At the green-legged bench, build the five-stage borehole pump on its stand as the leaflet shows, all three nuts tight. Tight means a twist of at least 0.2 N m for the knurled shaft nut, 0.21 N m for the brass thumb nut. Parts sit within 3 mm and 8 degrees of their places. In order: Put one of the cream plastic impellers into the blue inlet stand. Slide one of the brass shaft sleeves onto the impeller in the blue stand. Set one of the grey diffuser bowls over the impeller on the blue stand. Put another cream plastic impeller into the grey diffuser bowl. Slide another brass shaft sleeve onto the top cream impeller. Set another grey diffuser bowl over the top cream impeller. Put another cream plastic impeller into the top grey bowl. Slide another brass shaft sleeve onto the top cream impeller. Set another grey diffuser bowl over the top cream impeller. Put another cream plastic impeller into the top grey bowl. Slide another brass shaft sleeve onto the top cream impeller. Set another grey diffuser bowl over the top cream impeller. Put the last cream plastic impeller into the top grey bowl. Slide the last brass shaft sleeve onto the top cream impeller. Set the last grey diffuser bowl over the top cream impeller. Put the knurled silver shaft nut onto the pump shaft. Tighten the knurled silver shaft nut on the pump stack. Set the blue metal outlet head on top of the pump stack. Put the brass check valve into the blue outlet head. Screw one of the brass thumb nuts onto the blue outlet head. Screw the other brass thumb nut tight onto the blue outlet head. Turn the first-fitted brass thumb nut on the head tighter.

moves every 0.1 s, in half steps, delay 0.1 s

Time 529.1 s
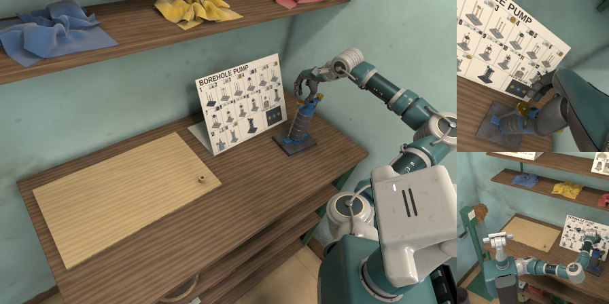C547 R590661471500600500453500588032t515523624i524570625m506570625r490540566l478539559e655621387

R499524498
R498514497
hold
hold
Rt500502500i500497500m500497500
Rt500508500i500495500m500491500
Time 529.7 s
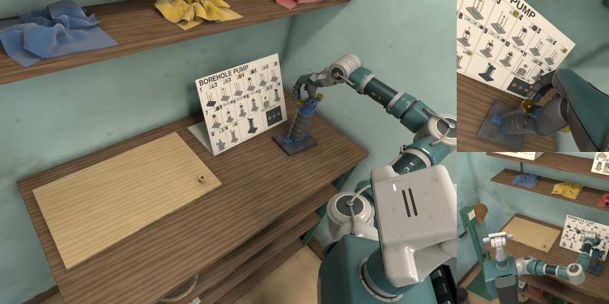C547 R590665471500600500453500588031t515523624i524570625m506570625r490540566l478539559e655622387

Rt500510500i500495500m500495500
Rt500504500i500494500m500495500
Rt500505498i499496499m500496498
Rt502519494i498490497m500489496r500500498l501500498
Rt504532487i497484494m499484492r500500497
Rt504535484i498483493m499484492l501500497
R498500497500506500500t504536484i498482493m499483492r500500497
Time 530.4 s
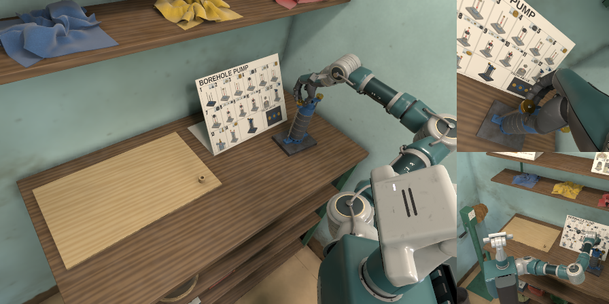C547 R590665471500600500453500588019t515529624i524564625m506563625r491540564l479539558e655622387

R496500498500538500500r500500497l501500497
R494500499499572498500t504534485e473458510
R493500497499596498500t504531488i496484495m500485494r499500497l500500498e460460524
R494500499500606500500t505523492i496488496m500488495l500500498
R497500500500586500500t510525491m499486494r500501497l500500498
